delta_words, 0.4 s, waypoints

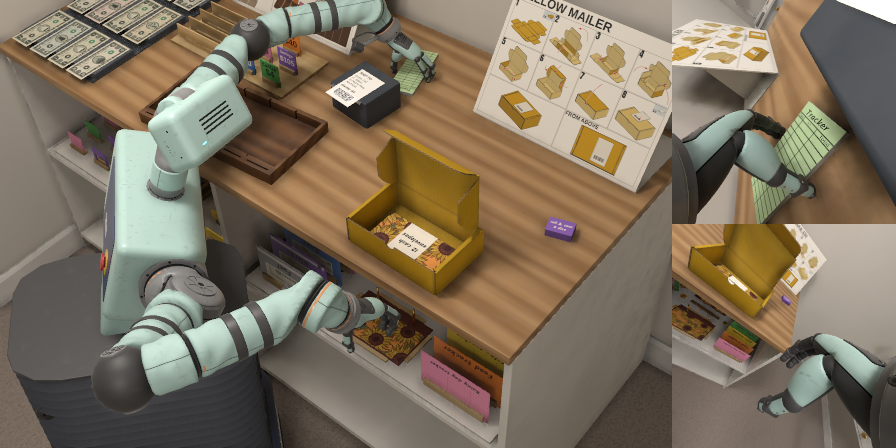R -46 1258 937, 0 100 0, 83 1 55, 56, tips 13 5 104, 18 74 105, 3 73 105. L 69 1418 1829, 7 99 16, -90 -1 43, 76, tips 13 5 105, 17 -84 105, 4 -85 105. Base. Camera 2230, -6 72 69, 100 8 0

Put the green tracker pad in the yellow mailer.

R right 0 open 1t500500500i500499500m500499500 L right 0 close 22t500482501i500513501m500510500 B500500500
